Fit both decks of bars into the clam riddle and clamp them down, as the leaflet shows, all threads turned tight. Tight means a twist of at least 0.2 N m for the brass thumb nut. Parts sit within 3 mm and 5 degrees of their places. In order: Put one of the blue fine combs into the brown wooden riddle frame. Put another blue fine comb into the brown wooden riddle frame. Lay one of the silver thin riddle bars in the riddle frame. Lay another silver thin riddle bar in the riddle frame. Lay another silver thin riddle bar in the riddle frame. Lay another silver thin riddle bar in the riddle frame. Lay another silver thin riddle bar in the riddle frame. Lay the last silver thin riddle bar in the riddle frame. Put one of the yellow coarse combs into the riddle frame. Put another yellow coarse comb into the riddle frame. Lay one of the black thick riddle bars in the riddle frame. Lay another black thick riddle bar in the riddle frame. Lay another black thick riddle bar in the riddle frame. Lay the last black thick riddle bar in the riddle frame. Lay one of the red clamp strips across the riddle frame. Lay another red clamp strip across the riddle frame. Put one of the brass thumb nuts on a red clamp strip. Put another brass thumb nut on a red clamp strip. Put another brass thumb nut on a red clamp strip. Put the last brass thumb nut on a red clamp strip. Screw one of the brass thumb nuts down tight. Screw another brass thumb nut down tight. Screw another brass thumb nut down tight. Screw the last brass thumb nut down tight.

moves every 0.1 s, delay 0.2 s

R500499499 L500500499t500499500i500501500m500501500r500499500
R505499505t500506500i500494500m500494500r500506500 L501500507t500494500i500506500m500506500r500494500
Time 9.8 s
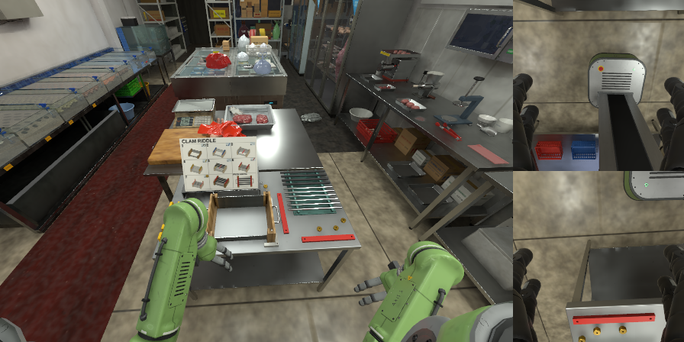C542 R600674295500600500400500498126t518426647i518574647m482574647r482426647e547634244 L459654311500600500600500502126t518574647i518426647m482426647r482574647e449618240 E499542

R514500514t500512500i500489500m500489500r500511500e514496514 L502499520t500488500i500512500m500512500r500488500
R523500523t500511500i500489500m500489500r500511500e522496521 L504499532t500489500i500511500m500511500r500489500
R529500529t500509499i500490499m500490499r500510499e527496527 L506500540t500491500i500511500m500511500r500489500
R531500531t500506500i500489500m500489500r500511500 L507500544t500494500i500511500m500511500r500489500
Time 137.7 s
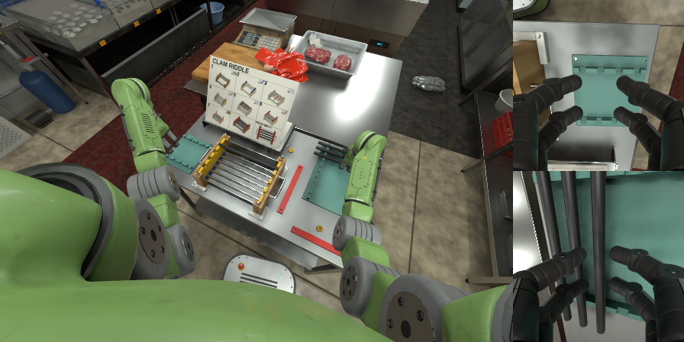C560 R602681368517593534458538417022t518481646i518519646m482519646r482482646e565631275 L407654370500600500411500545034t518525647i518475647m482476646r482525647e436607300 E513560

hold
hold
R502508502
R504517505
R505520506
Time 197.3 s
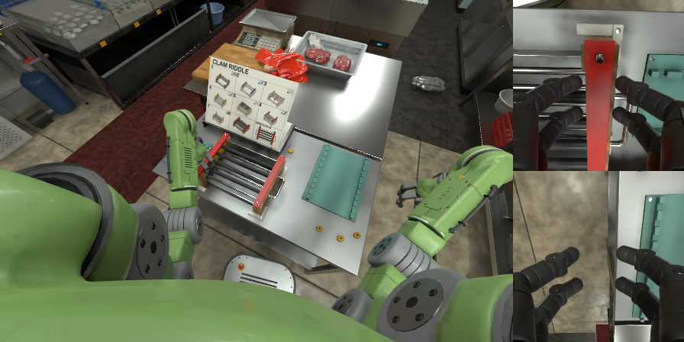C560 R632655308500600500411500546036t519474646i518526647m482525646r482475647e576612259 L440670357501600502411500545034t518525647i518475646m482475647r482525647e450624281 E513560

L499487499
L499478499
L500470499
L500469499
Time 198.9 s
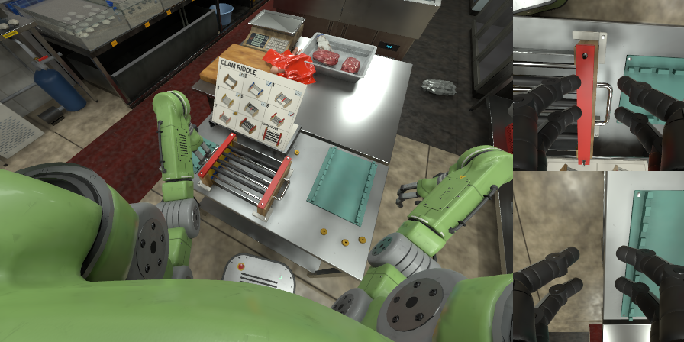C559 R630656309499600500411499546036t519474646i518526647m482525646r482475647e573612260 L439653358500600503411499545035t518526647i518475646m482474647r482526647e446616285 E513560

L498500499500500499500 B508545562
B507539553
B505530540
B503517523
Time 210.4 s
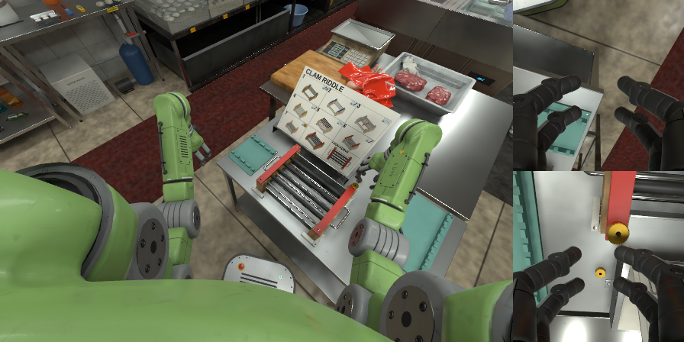C560 R607659334500600500426500567032t519476647i518524647m482524647r482476646e569616269 L441655357501600502411500545035t518526647i518475646m482474647r482526647e450617283 E513560

R526528513500528500500
R519531521501527499500
R514533527501526499500
R510534530501525499500
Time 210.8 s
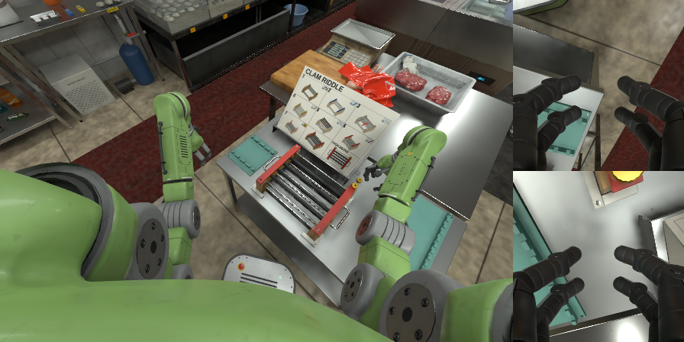C560 R619671338499600499460501592032t519476647i518524647m482524647r482476646e576619274 L440655357501600502411500545035t518526647i518475646m482474647r482526647e450617283 E513560

R508530527502522499500
R506522521502517499500
R503513513502510499500
R500505505502504499500
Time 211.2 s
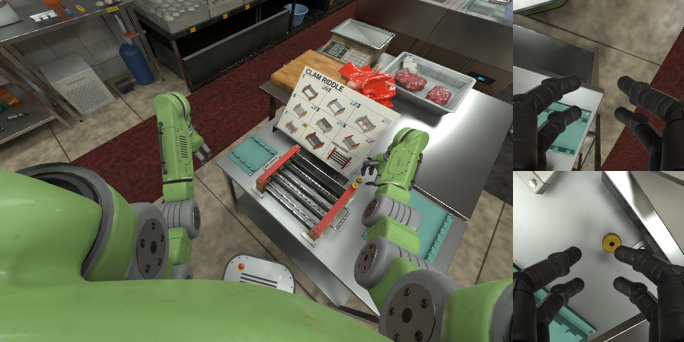C560 R624685349499600499494501600032t519476647i518524647m482524647r482476646e582617284 L440655356501600502411500545035t518526647i518475646m482474647r482526647e450617282 E513560

hold
hold
hold
hold
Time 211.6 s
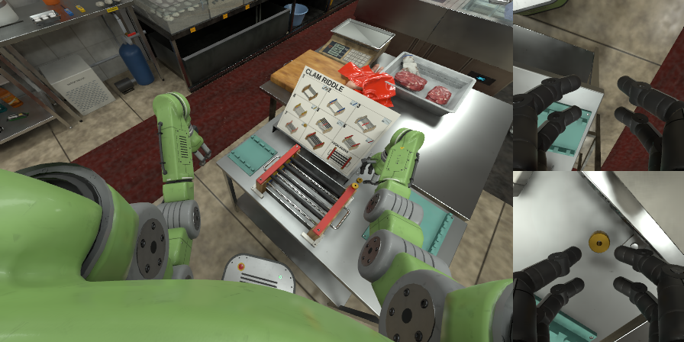C560 R625687352500600500500500600032t519476647i518524647m482524647r482476646e583616287 L440655356501600502411500545035t518526647i518475646m482474647r482526647e450617283 E513560

R499509500t500498500i500502500m500502500r500498500e500506502
R498517500
R498519500m500502500
R498516500i500503500
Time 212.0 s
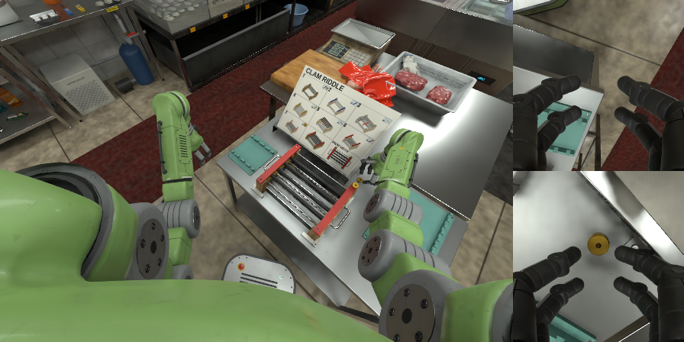C560 R625689352500600500500500600033t519474647i518523647m482525647r482475646e583616288 L440653356501600502411500545035t518526647i518475646m482474647r482526647e450616283 E513560

R497512500i500504500
Ri500505500
hold
Ri500506500
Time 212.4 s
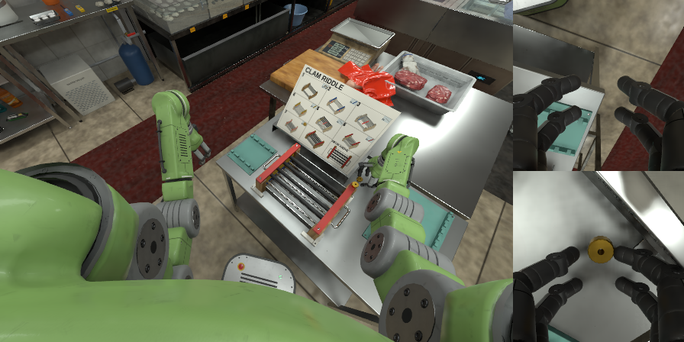C560 R625694353499600501501499600033t519474647i518523646m482526647r482474646e584616289 L440653357501600502411500545035t518526647i518475646m482474647r482526647e449616284 E513560

Rt500504500i500500501m500497500r500503500
Rt500506500i500496500m500491500r500508500
Rt500506500m500490500r500510500
Rt500506500i500495500m500494500r500505500
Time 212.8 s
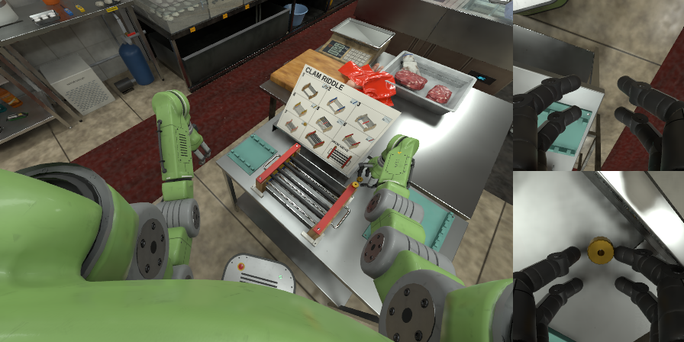C560 R625694352499600502501498600030t519476647i518522647m482524647r482476646e584616288 L440653357501600502411500545035t518526647i518475646m482474647r482526647e449616284 E513560

Rt500503500i500499500m500499500
Rt500511496i500487495m500487495r500512495
Rt500520491i500474487m500475487r500525488
Rt500522490i500471485m500473486r500526487
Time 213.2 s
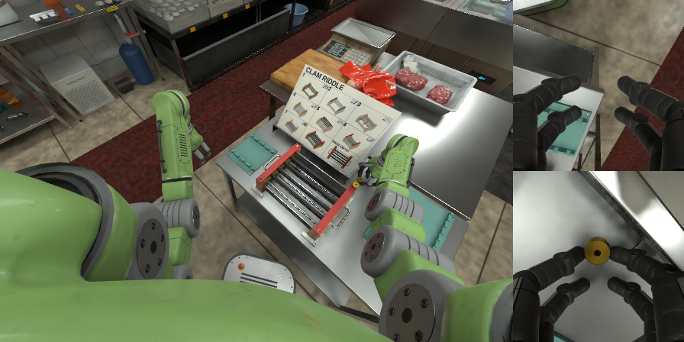C560 R625694352499600501501499600021t519480647i518518647m482517647r482483646e584616288 L440653357501600502411500545035t518526647i518475646m482474647r482526647e449616283 E513560

Rt500518492i500476488m500486493r500514493
Ri500477489m500487494r500513494
Rt500517493i500479491m500489495r500511495
R497499500t500515494i500481492m500490496r500509496
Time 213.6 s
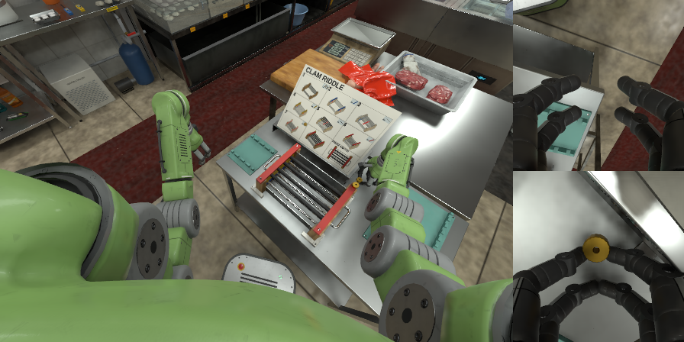C560 R625694352499600501501499600015t519483646i518514645m482505642r482494642e584616288 L440653357501600502411500545035t518526647i518475646m482474647r482526647e449616283 E513560

R500498497i500482493m500491497r500508497
R503496494t500513495i500483493m500492497r500507497
R506490492t500511497i500486495m500496499r500504499
R506486492t500506498i500492497m500502501r500498501
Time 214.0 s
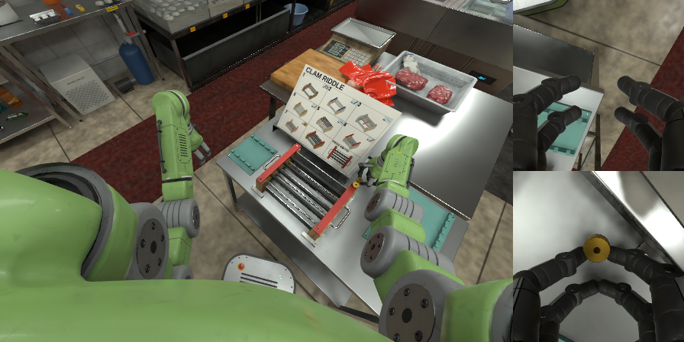C560 R626694351499600500500500600016t519483646i518515646m482505643r482493643e584616287 L440653357501600502411500545035t518526647i518475646m482474647r482526647e450616283 E513560

R505483493t500505498i500494498m500504501r500496501
R504483495t500504499i500495499m500505502r500496502
R502489497i500495499r500496502
Rm500502501r500498501
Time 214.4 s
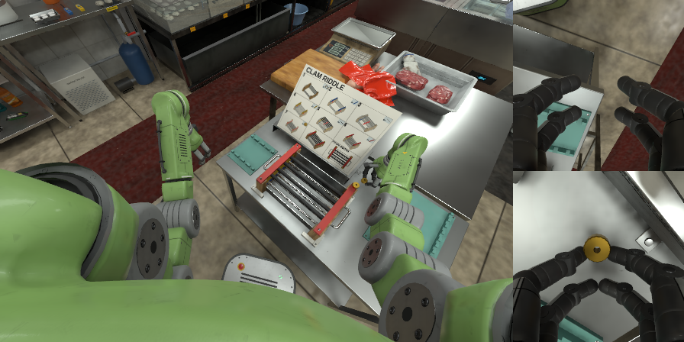C560 R628688349500600501500499600017t519483647i518516646m482508644r482491644e584617285 L440653356501600502411500545035t518526647i518475646m482474647r482526647e449616283 E513560

Ri500494498
hold
hold
R502504496
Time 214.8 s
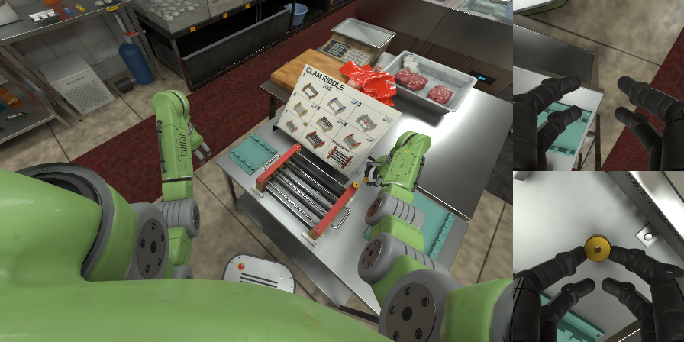C560 R628687348500600500500500600018t519483647i518517647m482510645r482488645e584617285 L440653357501600502411500545035t518526647i518475646m482474647r482526647e450616283 E513560

R504510494
R504512494
R504510495
R502508497
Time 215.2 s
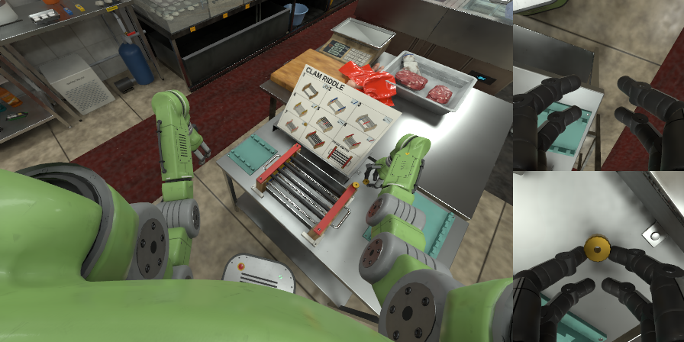C560 R630691347500600500500500600018t519483647i518517647m482511645r482488645e585617285 L440653357501600502411500545035t518526647i518475646m482474647r482526647e450616283 E513560

R500507498
R499504499
hold
hold
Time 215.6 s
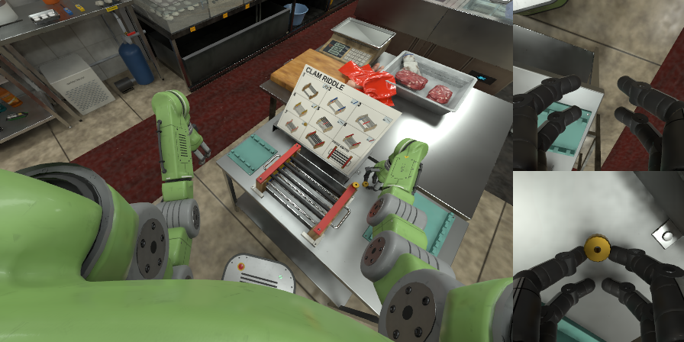C560 R630694346500600500500500600018t519483647i518517647m482511645r482488645e586617285 L440653357501600502411500545035t518526647i518475646m482474647r482526647e449616283 E513560

Rt500503499i500496499
Rt500501500i500498500
Rt500499500i500501500
Rt500499500i500501500m500502500r500498500
Rt500498500i500502500m500503500r500497500
Rt500498500i500503500m500504500r500496500
Rt500495500i500506500m500508501r500493501
Rm500509501r500492501
Rt500497499m500508501r500493501
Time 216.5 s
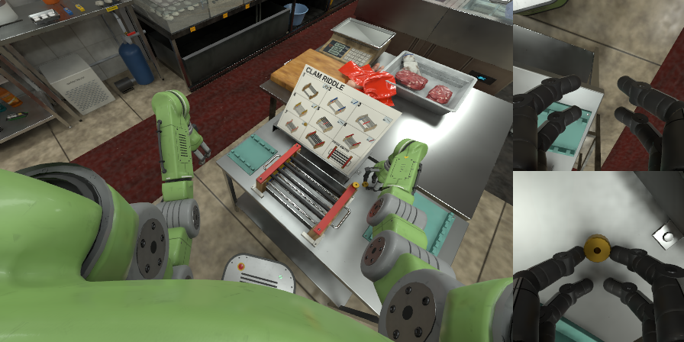C560 R630694346500600500500500600023t519480647i518519647m482513645r482486645e586617285 L440653357501600502411500545035t518526647i518475646m482474647r482526647e450616283 E513560

hold
Rm500503500
Rr500498500
Rm500501500
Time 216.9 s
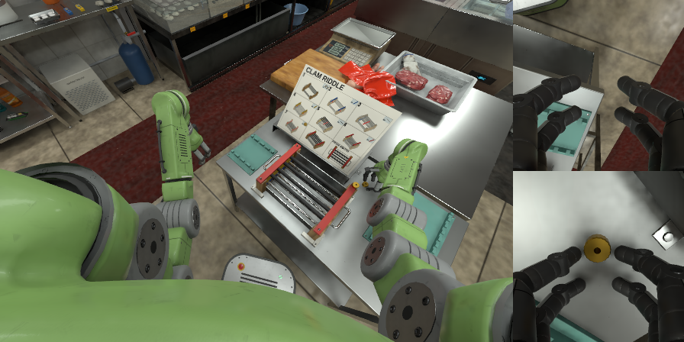C560 R630694346500600500500500600032t519476646i518524647m482523646r482477646e586617285 L440653357501600502411500545035t518526647i518475646m482474647r482526647e450616283 E513560

hold
hold
R496499498
R494499498
R495499498
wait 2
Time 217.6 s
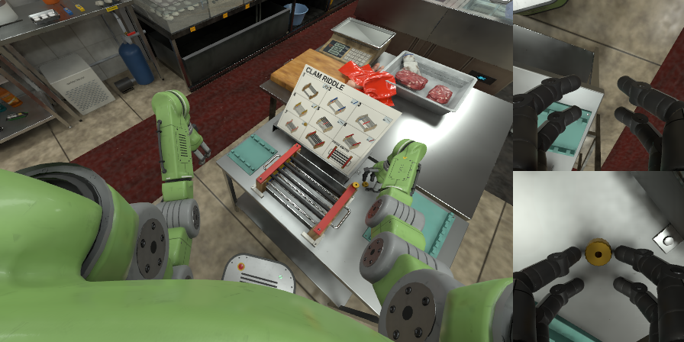C560 R629694346500600500500500600032t519476646i518524647m482524646r482476646e585618284 L440653357501600502411500545035t518526647i518475646m482474647r482526647e450616283 E513560

hold
Rt500505500i500494499m500496500r500505500
Rr500509500
Rt500505500m500496500r500504500
Rt500505500i500495500m500496500r500504500
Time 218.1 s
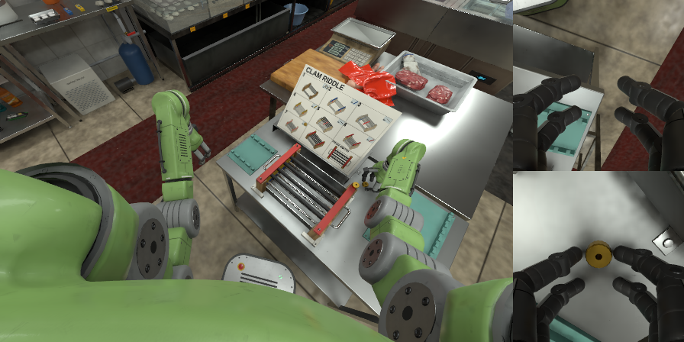C560 R629694346500600500500500600027t519478646i518521647m482522646r482478646e584619284 L440653357501600502411500545035t518526647i518475646m482474647r482526647e450616283 E513560

Rt500499500i500501500m500496500r500503500
Rt500501499i500499499m500499500r500501500
Rt500511496i500485494m500488495r500512495
Rt500521491i500471487m500475488r500525488
Rt500527487i500463480m500468481r500532481
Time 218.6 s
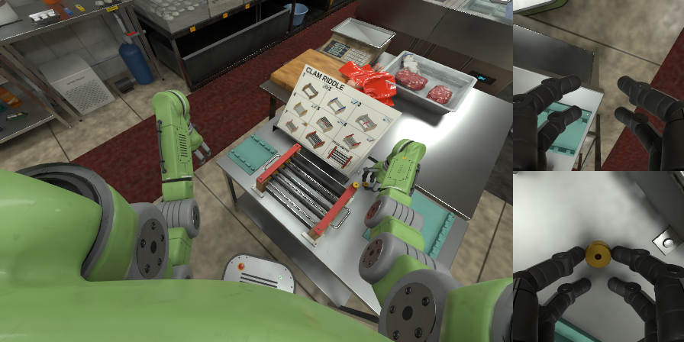C560 R629694346500600500500500600024t519480646i518520646m482517646r482484646e584619284 L440653357501600502411500545035t518526647i518475646m482474647r482526647e450616283 E513560

Ri500464481m500478487r500522487
Rt500524489i500466483m500480489r500520489
Rt500523490i500468484m500482491r500518490
Rt500522490i500469485m500483491r500517491
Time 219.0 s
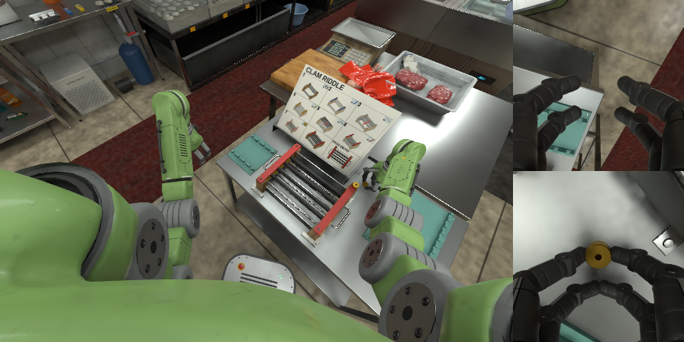C560 R629694346500600500500500600018t519483646i518518646m482506641r482496641e584619284 L440653357501600502411500545035t518526647i518475646m482474647r482526647e450616283 E513560

Rt500520491i500471486m500485492r500515492
Rt500519492i500473488m500486493r500513493
R499492499t500518493i500474489m500488494r500512494
R499480499t500517493i500475490m500489495r500511495
R497467499i500476490
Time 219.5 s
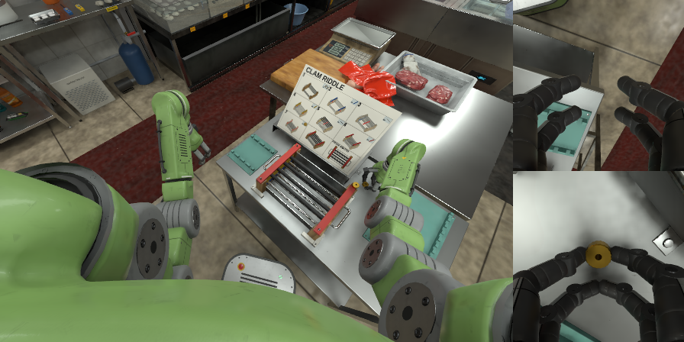C560 R629693346500600500500500600019t519483646i518518646m482506642r482495642e584619283 L440653356501600502411500545035t518526647i518475646m482474647r482526647e449616283 E513560

R494455498t500516493i500477490m500490495r500510495
R491450498t500515494i500478491m500491496r500509496
R489448499m500492496r500508496
R480454500t500514495i500479492m500493497
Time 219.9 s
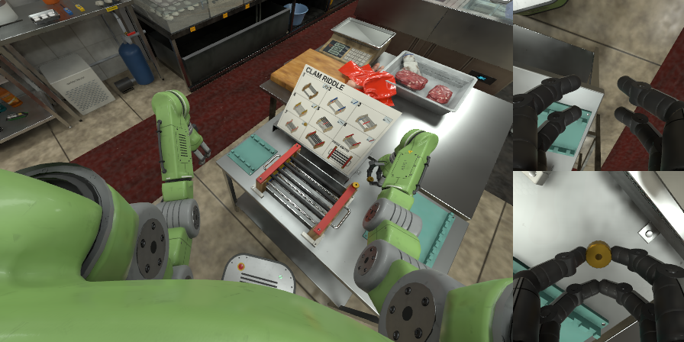C560 R627679346500600501500499600019t519483646i518518646m482506642r482495642e583619282 L440653356501600502411500545035t518526647i518475646m482474647r482526647e449616283 E513560

R467464500r500507497
R456475501
R450485503t500513494i500481492m500494497r500506497
R448492507t500513495i500482493m500495498r500505498
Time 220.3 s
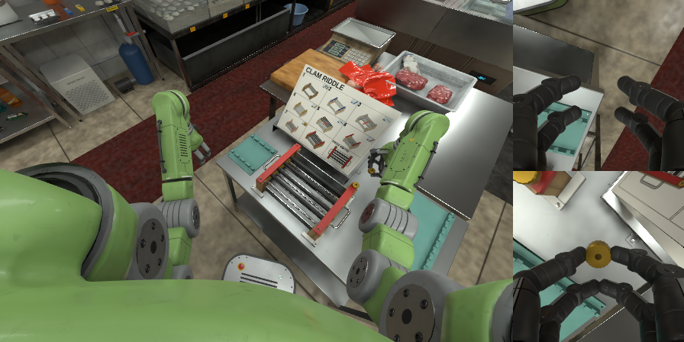C560 R616661346500600501500499600019t518483647i518518646m482506642r482495642e578616281 L440653357501600502411500545035t518526647i518475646m482474647r482526647e449616283 E513560

R448497510t500512495
R449500514
R451500518m500495498
R453500522
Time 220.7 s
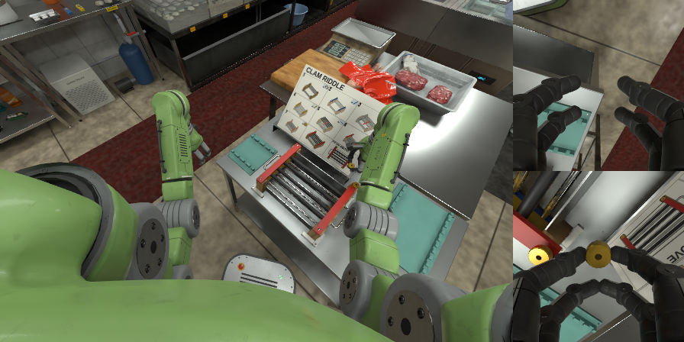C560 R595658350500600501500499600020t518483647i518518646m482507643r482494643e569618280 L441653357501600502411500545035t518526647i518475646m482474647r482526647e450616283 E513560

R454499525e484493519
R457499528e484489521
R459499532
R462501535
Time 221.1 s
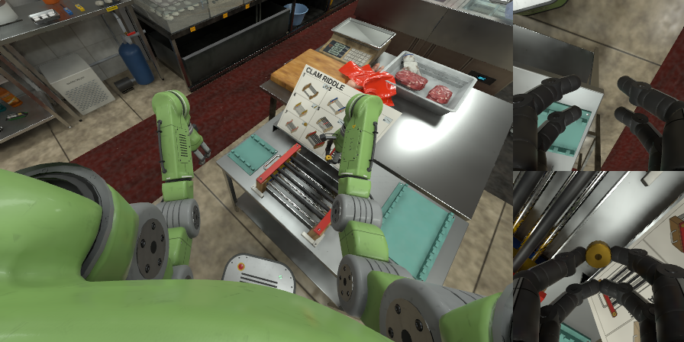C560 R574659360500600500500500600020t518482647i518518646m482507643r482494643e561617286 L440653357501600502411500545035t518526647i518475646m482474647r482526647e450616283 E513560

R466504536501500500500
R471505533
R478504526
R487502516
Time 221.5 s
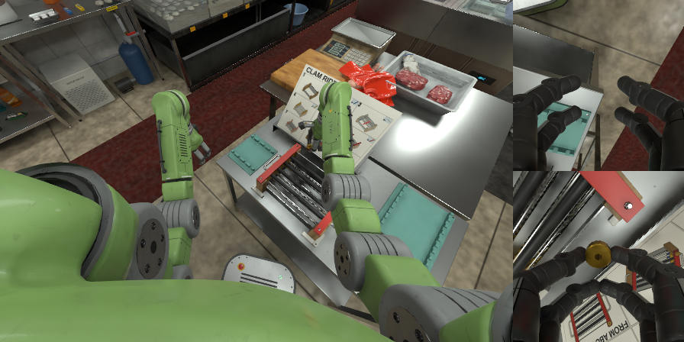C560 R558660375501600499500501600020t518482647i518518646m482507643r482494643e554610298 L441653356501600502411500545035t518526647i518475646m482474647r482526647e450616283 E513560

hold
R500499500
hold
hold
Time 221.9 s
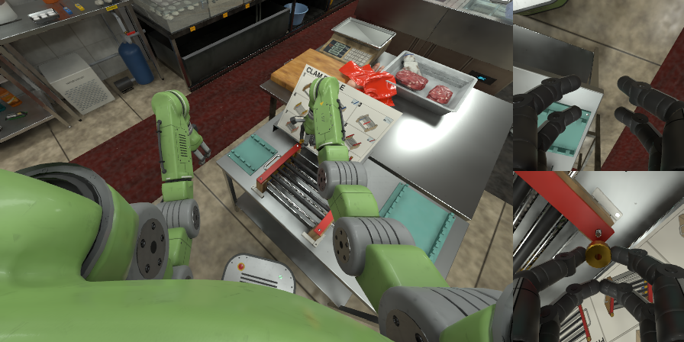C560 R553661381501600499500501600020t518482647i518518646m482507643r482494643e551605305 L441653356501600502411500545035t518526647i518475646m482474647r482526647e450616282 E513560

hold
R501499499
R502499499
hold
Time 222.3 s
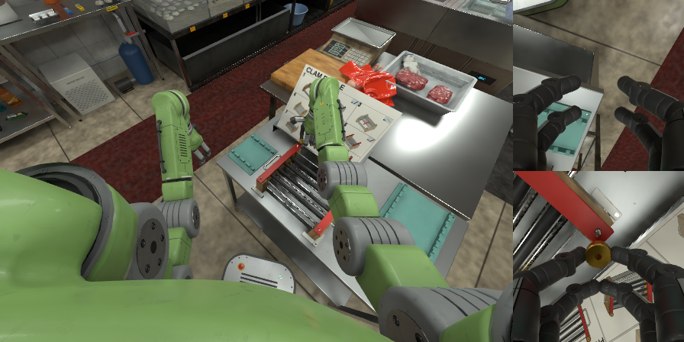C560 R553661382500600500500500600020t518482647i518518646m482507643r482494643e551605305 L440653356501600502411500545035t518526647i518475646m482474647r482526647e450616283 E513560

R502499498
hold
hold
R495499498
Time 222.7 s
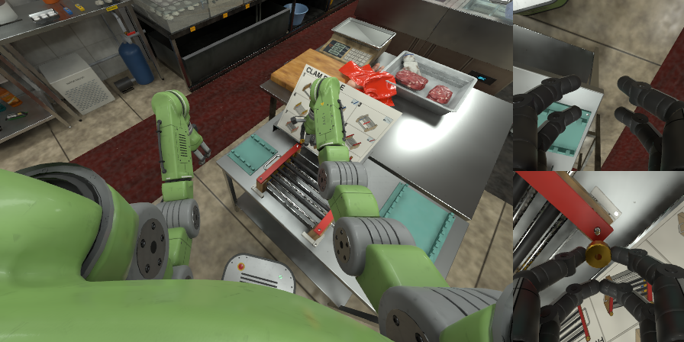C560 R554661382500600500500500600020t518482647i518518646m482507643r482494643e552605305 L440653356501600502411500545035t518526647i518475646m482474647r482526647e450616283 E513560

R490500498
R489502498
R492503498
R496504499
